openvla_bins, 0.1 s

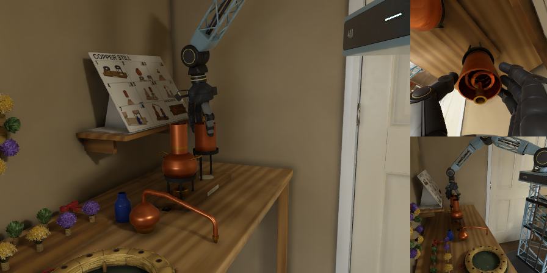R 1 -33 1328, 13 96 25, -31 -20 93, 92, tips 0 -57 176, 30 52 178, 0 58 178, -30 50 178. Camera 1227, -2 -98 -18

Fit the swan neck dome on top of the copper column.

128 128 128 128 128 128 175 128 128 128 128 128 128 128 128 128 128 128 128
